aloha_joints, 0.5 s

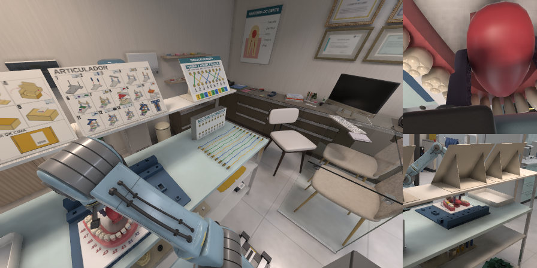R joints -38 38 -16 105 3 46 3, 512 229 78, 0 0 -100, -2 -100 0, 52. Torso joints 510. Base. Camera 5 124 697, 61 -57 -56, -68 -73 0
[-0.664, 0.668, -0.273, 1.824, 0.055, 0.798, 0.057, 0.73, 0.510, 0.000, 0.000, 0.000]

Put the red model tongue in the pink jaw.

[-0.666, 0.684, -0.272, 1.820, 0.056, 0.794, 0.062, 0.59, 0.510, 0.000, 0.000, 0.000]
